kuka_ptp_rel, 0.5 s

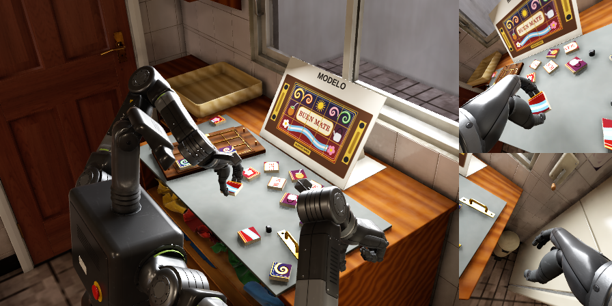R joints 150 82 -100 121 -93 95 -133, 412 -381 1035, 0 0 -100, 98 -20 0, 58, tips 15 10 125, 24 83 125, 7 83 126, -10 40 66, -22 39 60. L joints 137 27 -96 130 88 -100 127, 398 85 964, 6 -3 -100, -89 -46 -4, 43, tips 15 -18 124, 24 -76 125, 6 -77 125, -10 -42 57, -22 -41 52. Torso joints 164. Base. Camera -189 -882 1811, 44 72 -54, 83 -56 -7

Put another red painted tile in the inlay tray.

R: PTP_REL {A1 0.01, A2 0.10, A3 0.01, A4 -0.09, A5 0.00, A6 -0.02, A7 -0.16}
R: GRIP(58.2)
L: PTP_REL {A1 4.84, A2 17.42, A3 -12.58, A4 -0.81, A5 -5.60, A6 -2.44, A7 -0.92}
L: GRIP(28.5)
L: SET_ring({ring_x -0.1, ring_y -1.1, ring_z -0.9})
L: SET_little({little_x -0.5, little_y -1.3, little_z -1.2})
